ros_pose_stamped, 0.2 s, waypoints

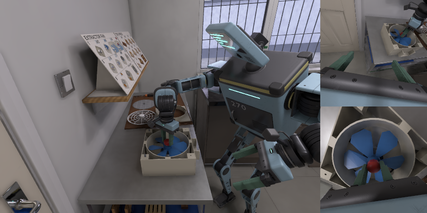R 571 -100 104, 0 0 -100, 26 -96 0, 35. L 550 259 219, 47 -61 -64, -79 -61 1, 110. Base. Camera 910 456 606, -44 -79 -43, -86 51 -6
right_pose: {position: {x: 0.5709, y: -0.0997, z: 0.1038}, orientation: {x: -0.991, y: -0.134, z: 0.000, w: 0.000}}
right_gripper: {position: 0.0350}
left_pose: {position: {x: 0.5504, y: 0.2585, z: 0.2193}, orientation: {x: 0.814, y: -0.396, z: 0.380, w: 0.189}}
left_gripper: {position: 0.1100}
base: {forward: 0.0000, left: 0.0000, turn_left: 0.000}

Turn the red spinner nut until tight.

right_pose: {position: {x: 0.5720, y: -0.1001, z: 0.1037}, orientation: {x: -0.995, y: 0.103, z: 0.004, w: 0.002}}
right_gripper: {position: 0.0298}
left_pose: {position: {x: 0.5502, y: 0.2587, z: 0.2194}, orientation: {x: 0.814, y: -0.396, z: 0.380, w: 0.190}}
base: {forward: 0.0000, left: 0.0002, turn_left: 0.000}
